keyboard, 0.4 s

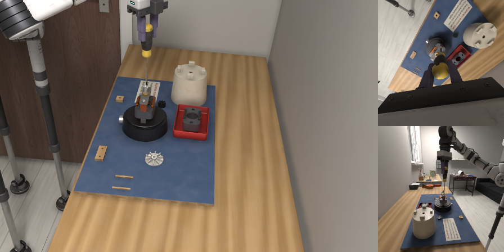R -81 506 1066, -1 100 0, 68 0 73, 32. Base. Camera 827, 5 61 79, 100 -8 0

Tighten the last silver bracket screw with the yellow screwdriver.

> a2 r1 s3 q49 x10
